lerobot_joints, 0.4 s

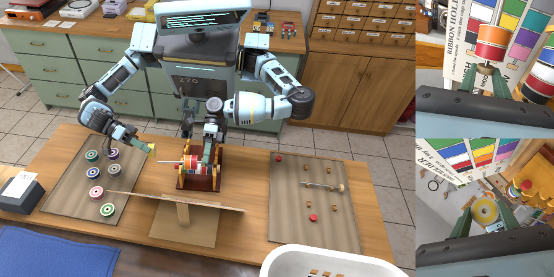R joints 85 40 -46 97 -73 50 82, 591 -82 230, 26 92 -29, -56 -9 -82, 51. L joints 121 36 -98 124 -159 84 9, 586 119 205, 92 -1 -40, -40 -8 -91, 30. Torso joints 385. Base. Camera 1169 232 955, -67 -12 -73, -18 98 0
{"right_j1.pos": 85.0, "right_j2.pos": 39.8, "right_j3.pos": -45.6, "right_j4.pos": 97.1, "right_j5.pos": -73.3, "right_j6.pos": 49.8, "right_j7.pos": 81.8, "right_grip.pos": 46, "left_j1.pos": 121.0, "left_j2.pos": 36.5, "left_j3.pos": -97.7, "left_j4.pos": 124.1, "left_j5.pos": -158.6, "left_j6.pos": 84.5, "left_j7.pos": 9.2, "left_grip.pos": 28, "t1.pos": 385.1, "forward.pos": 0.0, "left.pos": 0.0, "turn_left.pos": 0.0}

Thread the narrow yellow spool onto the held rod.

{"right_j1.pos": 84.9, "right_j2.pos": 39.2, "right_j3.pos": -45.8, "right_j4.pos": 96.2, "right_j5.pos": -73.7, "right_j6.pos": 49.5, "right_j7.pos": 81.4, "right_grip.pos": 37, "left_j1.pos": 120.9, "left_j2.pos": 36.4, "left_j3.pos": -97.7, "left_j4.pos": 123.8, "left_j5.pos": -158.7, "left_j6.pos": 84.2, "left_j7.pos": 9.2, "left_grip.pos": 0, "t1.pos": 385.1, "forward.pos": 0.0, "left.pos": 0.2, "turn_left.pos": 0.0}
